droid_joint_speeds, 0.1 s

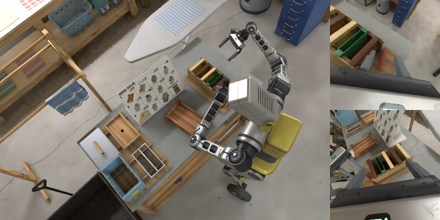R joints 18 53 22 98 -84 97 -44, 438 -382 1074, 45 64 -62, 82 -57 0, 110. L joints 57 0 -78 100 -132 58 12, 332 -232 955, 12 -74 -67, -99 -15 -1, 53. Torso joints 435. Base. Camera 2 574 2486, 35 -28 -89, -83 -53 -16

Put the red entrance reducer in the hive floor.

[0.00, 0.00, 0.00, 0.01, 0.00, 0.00, 0.00, 0.00, -0.17, -0.24, -0.28, -0.52, -0.22, -0.18, -0.12, 0.74, 0.000, 0.000, 0.000, 0.00]
